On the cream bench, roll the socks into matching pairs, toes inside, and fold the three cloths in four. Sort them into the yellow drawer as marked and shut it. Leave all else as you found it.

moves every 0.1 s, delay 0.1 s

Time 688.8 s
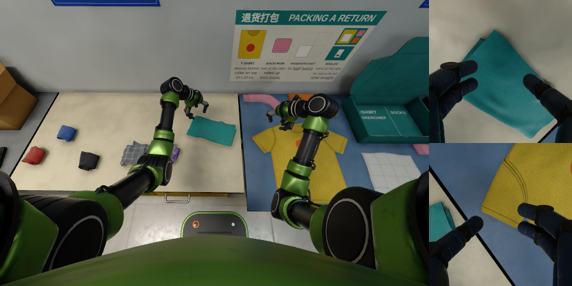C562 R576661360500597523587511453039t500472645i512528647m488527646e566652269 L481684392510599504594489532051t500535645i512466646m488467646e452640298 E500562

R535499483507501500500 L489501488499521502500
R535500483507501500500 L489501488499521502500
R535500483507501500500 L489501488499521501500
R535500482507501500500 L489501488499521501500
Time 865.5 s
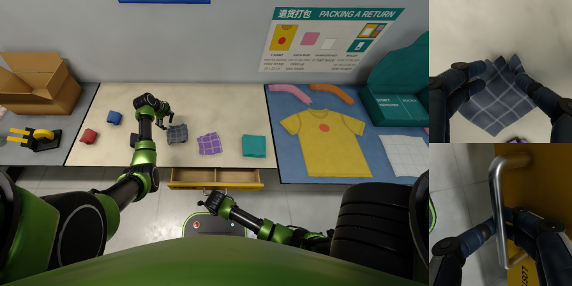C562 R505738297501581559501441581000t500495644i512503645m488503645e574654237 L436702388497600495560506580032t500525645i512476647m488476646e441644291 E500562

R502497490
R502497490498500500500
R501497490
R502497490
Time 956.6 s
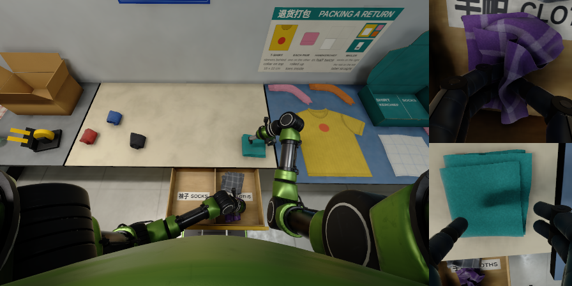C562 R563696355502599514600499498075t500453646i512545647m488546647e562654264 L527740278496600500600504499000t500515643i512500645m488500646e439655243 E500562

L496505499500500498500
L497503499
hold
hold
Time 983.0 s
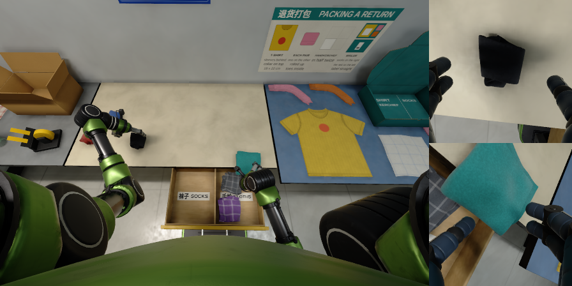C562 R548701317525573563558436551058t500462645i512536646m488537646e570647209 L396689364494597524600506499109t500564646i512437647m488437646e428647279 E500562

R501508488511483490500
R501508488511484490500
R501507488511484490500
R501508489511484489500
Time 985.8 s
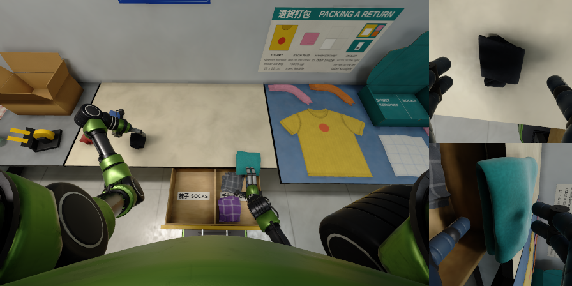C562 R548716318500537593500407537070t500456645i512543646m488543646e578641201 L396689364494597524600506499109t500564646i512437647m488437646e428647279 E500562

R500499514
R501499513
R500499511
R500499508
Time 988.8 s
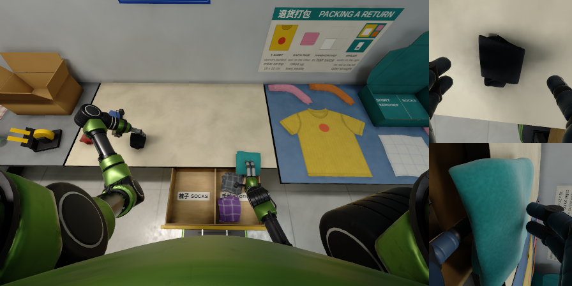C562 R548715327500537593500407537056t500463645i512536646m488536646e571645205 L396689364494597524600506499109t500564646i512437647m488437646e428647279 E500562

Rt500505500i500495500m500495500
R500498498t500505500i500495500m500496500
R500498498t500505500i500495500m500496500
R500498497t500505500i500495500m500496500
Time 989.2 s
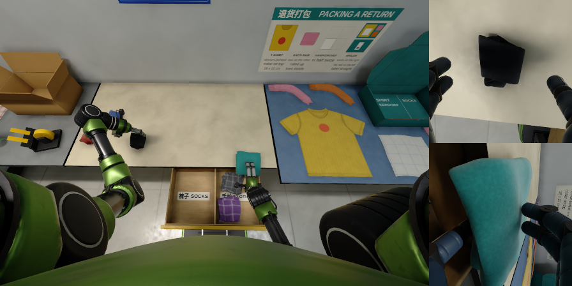C562 R548715327500537593500407537045t500468645i512531646m488531646e571645205 L396689364494597524600506499109t500564646i512437647m488437646e428647279 E500562

R501498497t500505500i500495500m500496500
R500498497t500505500i500495500m500496500
R500498498t500505500i500495500m500496500
R500498498t500505500i500495500m500496500
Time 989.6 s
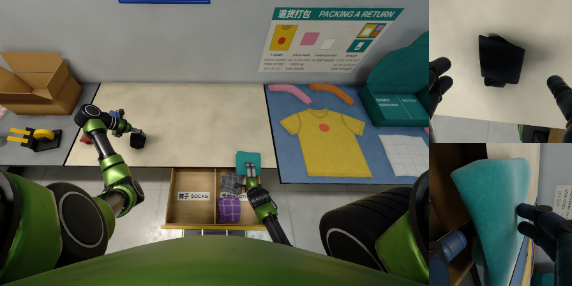C562 R548714326500537593501407537035t500474645i512525646m488527646e572644204 L396689364494597524600506499109t500564646i512437647m488437646e428647279 E500562

R501498498t500505500i500495500m500496500
R501497498t500505500i500495500m500496500
R501497497t500505500i500495500m500496500
Rt500505500i500495500m500496500
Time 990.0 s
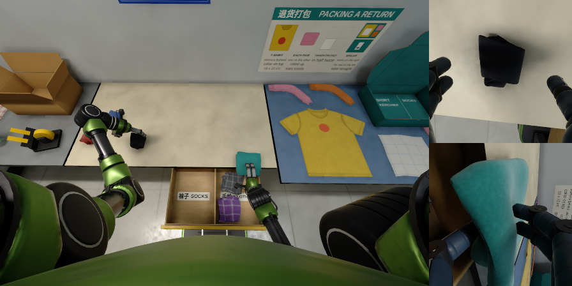C562 R548713325500537593500407537025t500479646i512520647m488523646e572644204 L396689364494597524600506499109t500564646i512437647m488437646e428647279 E500562

R500498497t500505500i500495500m500496500
Rt500506500i500495500m500495500
Rt500506500i500494500m500495500
Rt500507499i500494499m500495500
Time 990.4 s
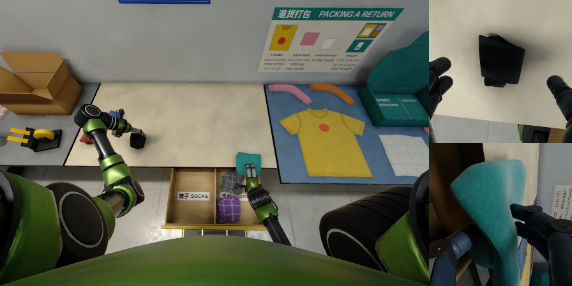C562 R548713325500537593501407537017t500483646i512516647m488519647e573644203 L396689364494597524600506499109t500564646i512437647m488437646e428647279 E500562

Rt500503499i500493499m500494500
Ri500492499m500494500
Rm500493499
Ri500492499m500492499
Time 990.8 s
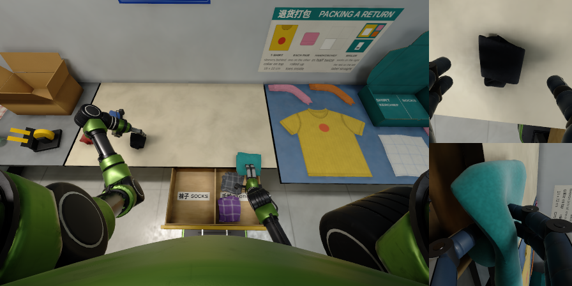C562 R548713325500537593501407537014t500483647i512513648m488516648e573644203 L396689364494597524600506499109t500564646i512437647m488437646e428647279 E500562

Ri500497499m500492499
Rm500492499
Ri500495498m500496498
Rt500509497i500491497m500494497
R501499499t500513495i500488496m500491496
R501497497t500515494i500487495m500489496
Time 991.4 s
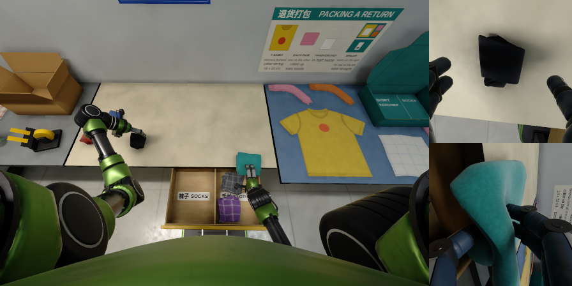C562 R548713325500537593501407537013t500483647i512512648m488513648e573644203 L396689364494597524600506499109t500564646i512437647m488437646e428647279 E500562

R501495495m500489496
R500492492
R500490491
R500489490
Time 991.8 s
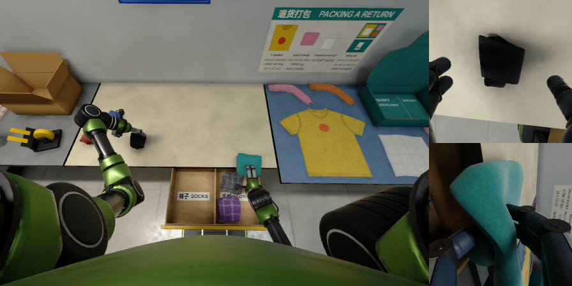C562 R548711324500537593501407537010t500484646i512511648m488512647e573643202 L396689364494597524600506499109t500564646i512437647m488437646e428647279 E500562

R500488489
R499488489
R500489488501500500500
R499490487
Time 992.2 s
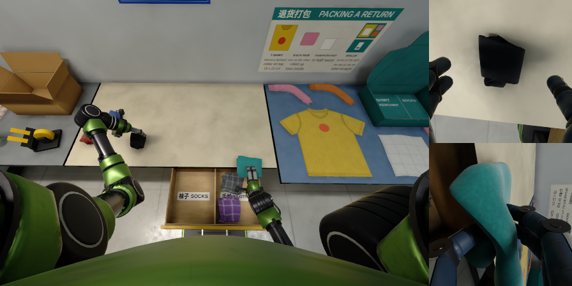C562 R548707320500537593501407537010t500485646i512510648m488512647e577641199 L396689364494597524600506499109t500564646i512437647m488437646e428647279 E500562

R499489487502500500500
R499490487
R499490487502500500500
R499491487
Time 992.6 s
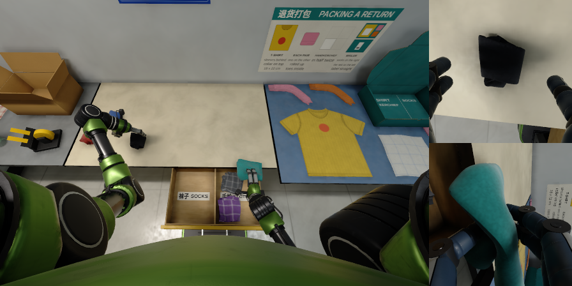C562 R547704316500536593500407536010t500485646i512510648m488512647e582638197 L396689364494597524600506499109t500564646i512437647m488437646e428647279 E500562

R498492486502500500500
R498494485501502500500
R498495484501504500500
R497496485500506500500
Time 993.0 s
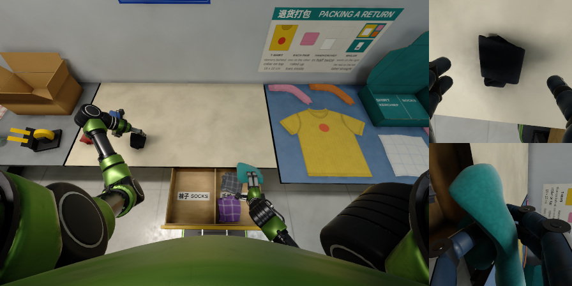C562 R547701311501534594501406534010t500485646i512511648m488512647e591635198 L396689364494597524600506499109t500564646i512437647m488437646e428647279 E500562

R497497485500507500500
R497498485500507500500
R497498484500507500500
R497497484500507500500
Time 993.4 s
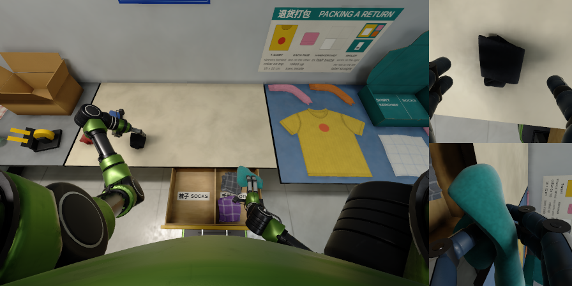C562 R545700306508535593503406534010t500485646i512510648m488512647e605634210 L396689364494597524600506499109t500564646i512437647m488437646e427647279 E500562

R496497485501506500500
R497498487501505500500
R498499490501504500500
R499499493500503500500
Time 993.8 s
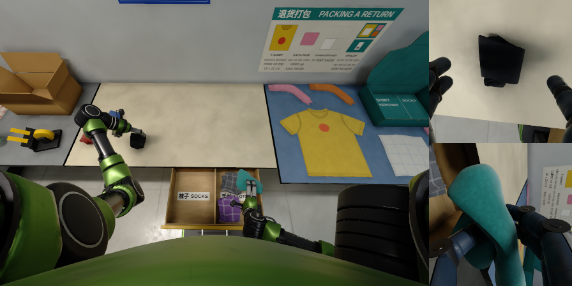C562 R544699301515534593506406533009t500485646i512510648m488512647e613635225 L396689364494597524600506499109t500564646i512437647m488437646e427647279 E500562

hold
hold
hold
hold
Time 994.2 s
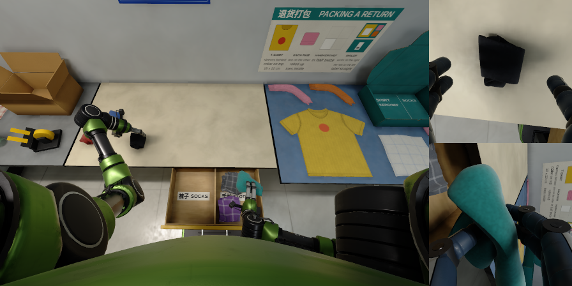C562 R544699299517534592507406533009t500485646i512510648m488512647e614635230 L396689364494597524600506499109t500564646i512437647m488437646e427647279 E500562

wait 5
R500500498500503500500
R499500496499506500500
R498500494499510501500
R498500492498514501500
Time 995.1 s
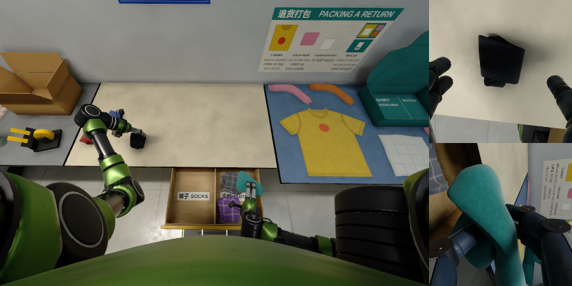C562 R544699299520534592508406533009t500485646i512510648m488512647e613636231 L396689364494597524600506499109t500564646i512437647m488437646e427647279 E500562

R497501491498516501500
R497501490498516501500
R497501490498516501500
R498501491498516501500
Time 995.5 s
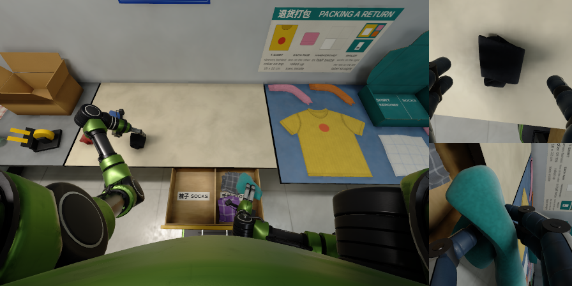C562 R544700296535537586515407534009t500485646i512510647m488512647e608641235 L396689364494597524600506499109t500564646i512437647m488437646e427647279 E500562

R498501491498517501500
R498501491499517501500
R498501491499516501500
R499502492498516501500
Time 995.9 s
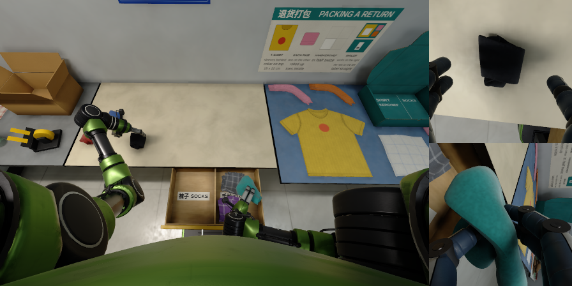C562 R543700293551539577522408532009t500485646i512510647m488512647e601645237 L396689364494597524600506499109t500564646i512437647m488437646e428647279 E500562

R499502492498516501500
R498502492498517501500
R499503491498517501500
R499504491499517501500
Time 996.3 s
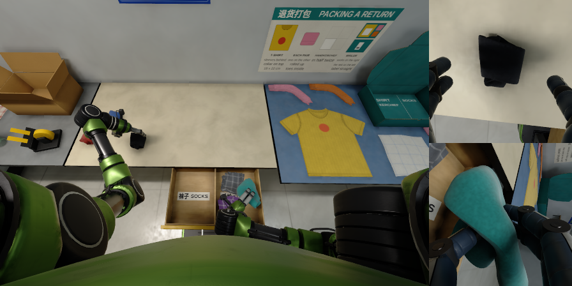C562 R543701290564541565529409529009t500485646i512509647m488512647e594648237 L396689364494597524600506499109t500564646i512437647m488437646e428647279 E500562

R499505491499516501500
R499505492500516501500
R499505492500516501500
R500506492500516501500
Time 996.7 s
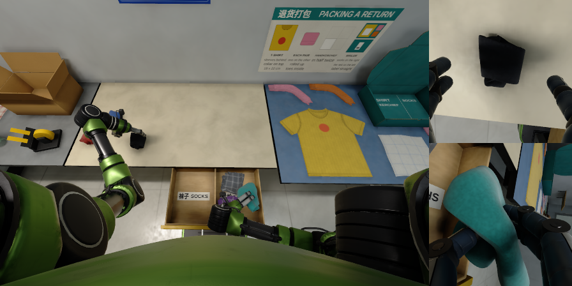C562 R543703287575542550535409524009t500485646i512509647m488512647e588650237 L396689364494597524600506499109t500564646i512437647m488437646e428647279 E500562

R500506492500516501500
R501506492500517501500
R500507492500517501500
R500507492500516501500
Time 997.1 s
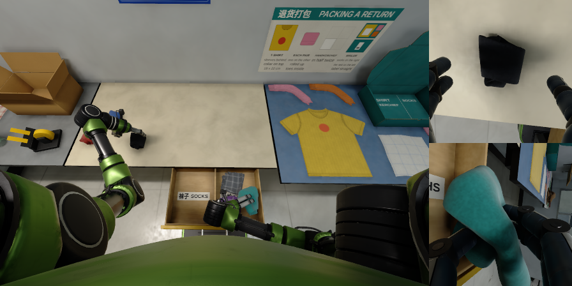C562 R543705284583543534540410516009t500485646i512509647m488512647e583652237 L396689364494597524600506499109t500564646i512437647m488437646e428647279 E500562

R501507491500516501500
R501507491500516501500
R501507492500516500500
R501507492500516500500
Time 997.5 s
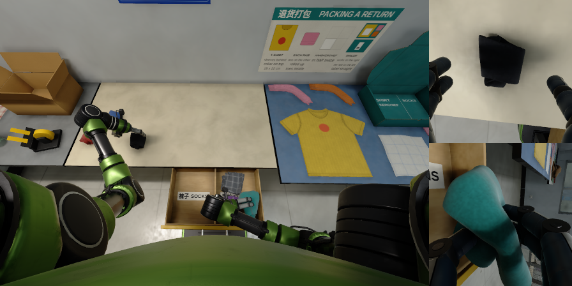C562 R543708281588544517543410508009t500485646i512509647m488512647e579653237 L396689364494597524600506499109t500564646i512437647m488437646e428647279 E500562

R501506494500514501500
R501505495500511501500
hold
hold
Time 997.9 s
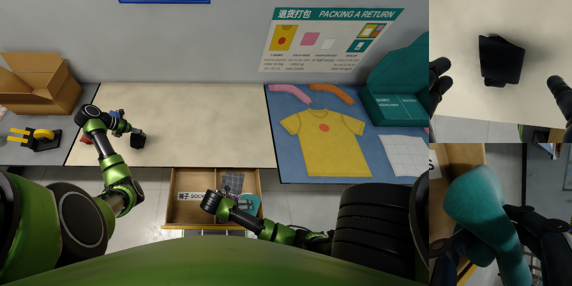C562 R543710278590544502544410501009t500485646i512509647m488512647e576653237 L396689364494597524600506499109t500564646i512437647m488437646e428647279 E500562

hold
hold
R505504498
R509509497500500499500
R512514496
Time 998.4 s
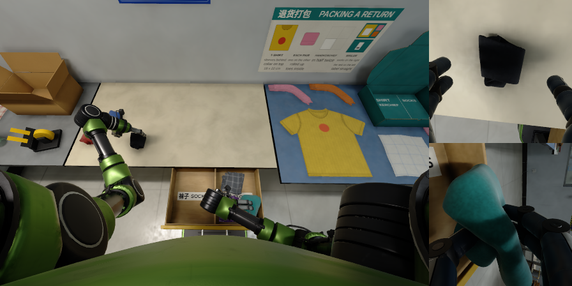C562 R544711278590544500544410500009t500485646i512509647m488512647e575653237 L396689364494597524600506499109t500564646i512437647m488437646e428647279 E500562

R512517496500500498500
R511518496501500498500
R509519496501500498500
R505518497
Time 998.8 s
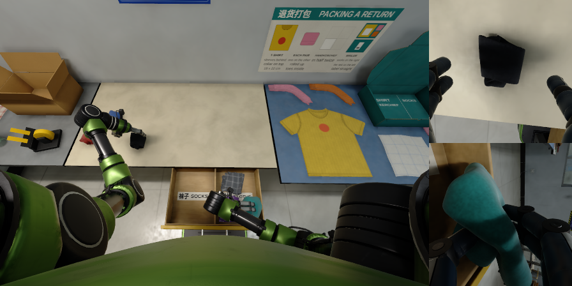C562 R547716277591542500542409500009t500485646i512509647m488512647e577653236 L396689364494597524600506499109t500564646i512437647m488437646e428647279 E500562

R500516498
R494513500500501501500
R489511501500501502500
R485509503500500503500
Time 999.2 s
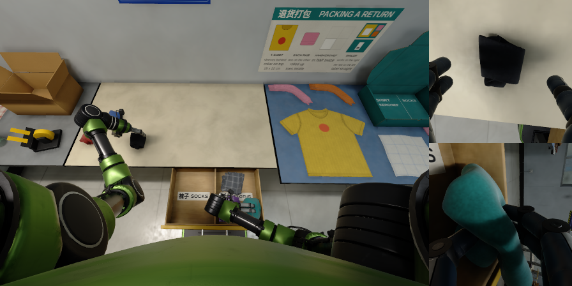C562 R548722276591541500541409500009t500485646i512509647m488512647e575653237 L396689364494597524600506499109t500564646i512437647m488437646e428647279 E500562

R484508503500500504500
R484507504500500505500
R484506504500500506500
R484505503500500507500
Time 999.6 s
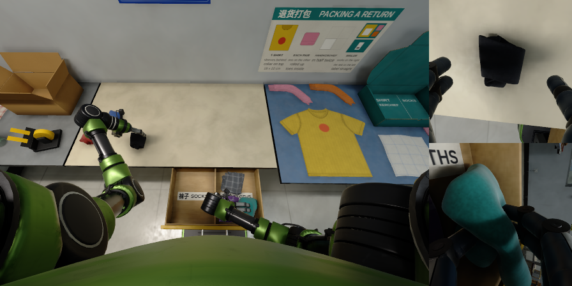C562 R542725278590544500544410500009t500485646i512509647m488512647e571654240 L396689364494597524600506499109t500564646i512437647m488437646e428647279 E500562

R485506503501500508500
R486506503501501508500
R487507503500501509500
R489507502500500509500
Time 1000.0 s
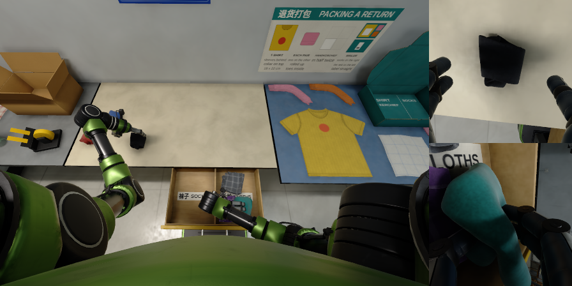C562 R537728279586552500552414500009t500484646i512509647m488512647e570655240 L396689364494597524600506499109t500564646i512437647m488437646e428647279 E500562

R492507501500500509500
hold
hold
hold
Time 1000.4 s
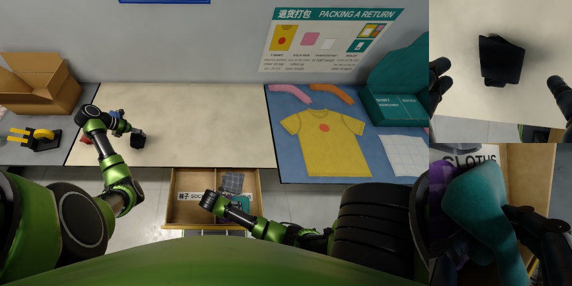C562 R533730280580560499560420500009t500484646i512509646m488511647e570654240 L396689364494597524600506499109t500564646i512437647m488437646e428647279 E500562

hold
R500500499
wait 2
R503502499500500503500
R505504499500500505500
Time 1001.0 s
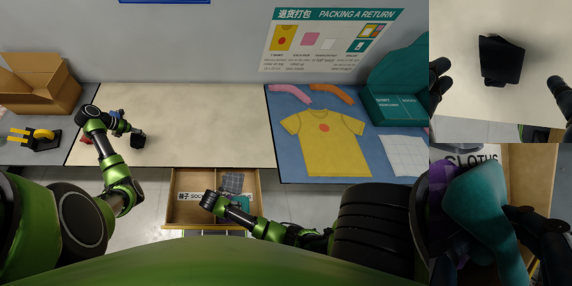C562 R533730280580560500560420500009t500484646i512509646m488511647e570654240 L396689364494597524600506499109t500564646i512437647m488437646e428647279 E500562

R507505498501500506500
R508505498501500507500
R508506498500500507500
R509506498500500507500
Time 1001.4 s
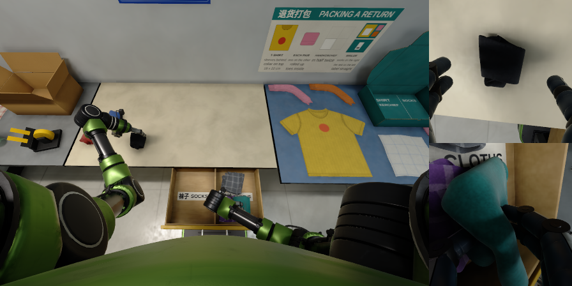C562 R535732280575566500566425500009t500484646i512508646m488511647e573654237 L396689364494597524600506499109t500564646i512437647m488437646e428647279 E500562

R508506499500500507500
R507505499500500507500
R505505499500500506500
R504504499501500505500
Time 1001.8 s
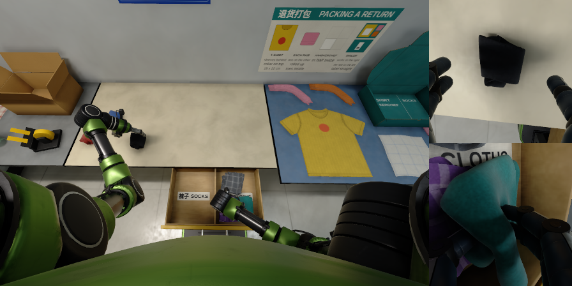C562 R537735279570572500572430500009t500484646i512508646m488511647e577653234 L396689364494597524600506499109t500564646i512437647m488437646e428647279 E500562

R503503498501500504500
R502501499
hold
hold
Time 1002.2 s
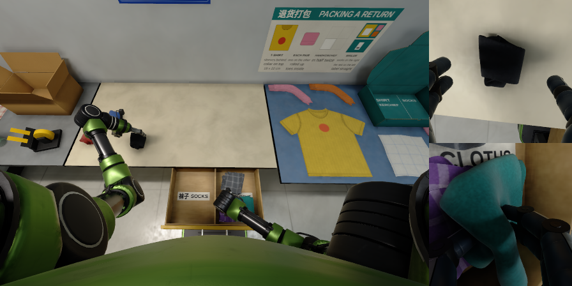C562 R538736279567575500575433499009t500484647i512508646m488511647e579652232 L396689364494597524600506499109t500564646i512437647m488437646e428647279 E500562

hold
R504500499500500501500
R507500499500500502500
R509501499500500503500
R510501499500500503500
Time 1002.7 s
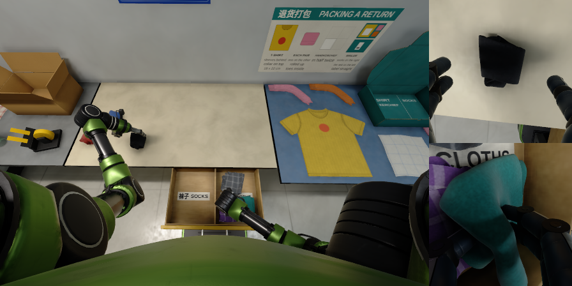C562 R539736279566575500575434500009t500484647i512508646m488511647e580652230 L396689364494597524600506499109t500564646i512437647m488437646e428647279 E500562

R509502499500500503500
R508502499500500503500
R505501499
hold
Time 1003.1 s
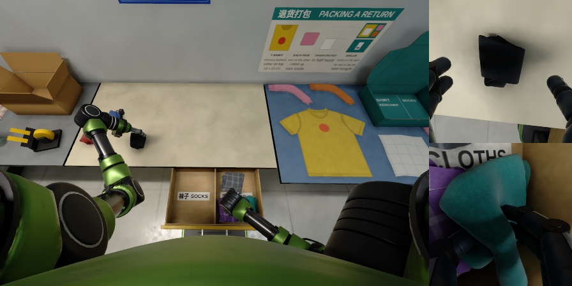C562 R542737279563577500577437500009t500483647i512508646m488511647e581650227 L396689364494597524600506499109t500564646i512437647m488437646e428647279 E500562

R501500500
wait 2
R502499499500500501500i500491497m500492497
R504498499500500502500t500507496i500498499m500498498
R505498499500500503500t500495498i500512500m500510500
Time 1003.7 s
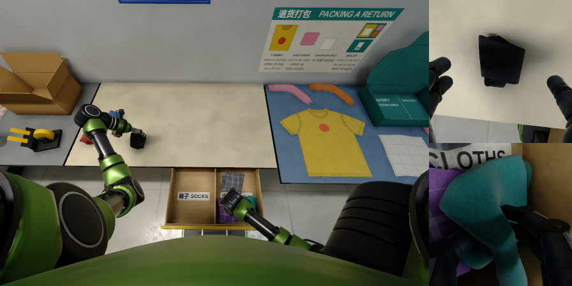C562 R543737279563578500578437500009t500483647i512508646m488511646e582650226 L396689364494597524600506499109t500564646i512437647m488437646e428647279 E500562

R505498499500500503500t500487499i500521500m500518500
R504497499500500503500t500486499i500521500m500519500
R504497499500500503500t500487500i500516500m500514500
R504497499500500503500t500495500i500507500m500506500
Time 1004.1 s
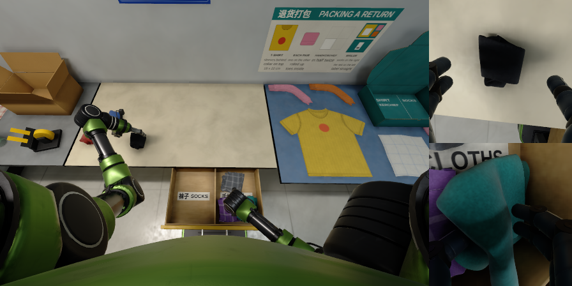C562 R544736279560580500580440500034t500473645i512524646m488525646e583649223 L396689364494597524600506499109t500564646i512437647m488437646e428647279 E500562

R505497499500500503500t500499500i500501500m500501500
R504497500500500503500
R504498500500500503500t500501500
R503499499500500503500t500501500
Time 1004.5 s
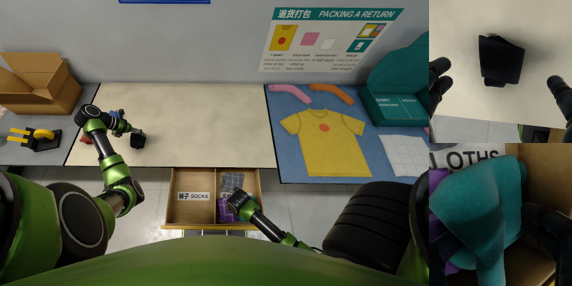C562 R545735279557582500582443500046t500468645i512531646m488530646e583648220 L396689364494597524600506499109t500564646i512437647m488437646e428647279 E500562

R503499499
R502499499500500502500
hold
hold
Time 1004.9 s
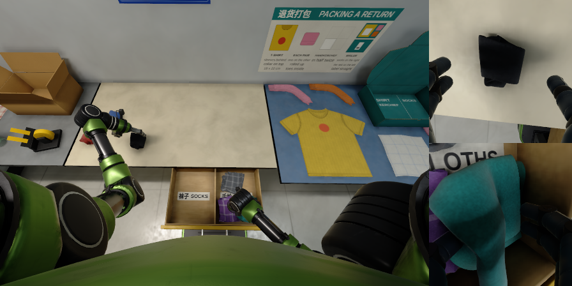C562 R546735279555584500584445500045t500468645i512530646m488530646e583648218 L396689364494597524600506499109t500564646i512437647m488437646e428647279 E500562

hold
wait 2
R497498499
R494497499500500502500
R490496499500500503500
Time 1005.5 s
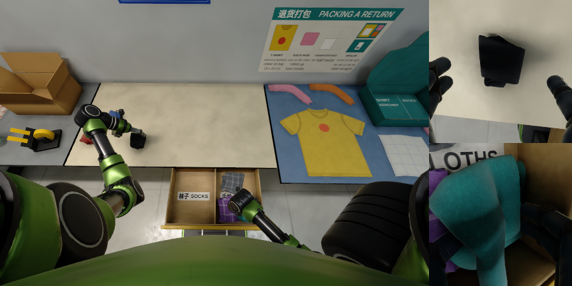C562 R546735279554584500584446500045t500468645i512530646m488530646e583648218 L396689364494597524600506499109t500564646i512437647m488437646e428647279 E500562

R489495499500500503500
R487493499500500503500
R486492499500500503500
R486492499500500503500
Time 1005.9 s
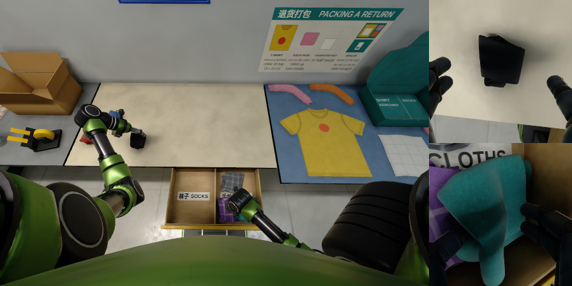C562 R542733279551586500586449500045t500468645i512530646m488530646e584648219 L396689364494597524600506499109t500564646i512437647m488437646e428647279 E500562

R486492499500500503500
R486492499500500503500
R485492499500500503500
R485491500500500503500
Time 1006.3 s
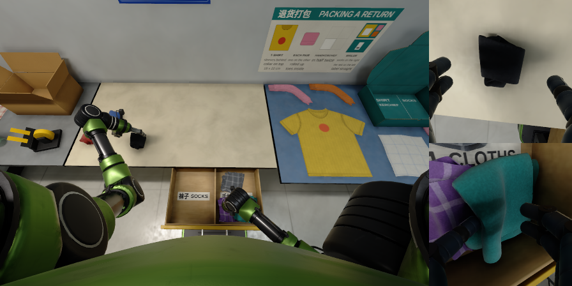C562 R537730279548588500588452500045t500468645i512530646m488530646e584648221 L396689364494597524600506499109t500564646i512437647m488437646e428647279 E500562

R485490500500500503500
R487490500500500503500
R488489499500500503500
R490488499500500503500
